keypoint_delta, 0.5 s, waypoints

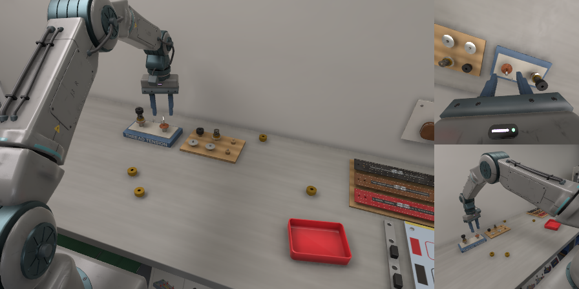R -164 511 890, 0 100 -1, -100 0 -5, 42. Base. Camera 1435, 2 58 81, 100 -3 0

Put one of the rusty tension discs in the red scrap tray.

R500547499500500500500500500 B500500500
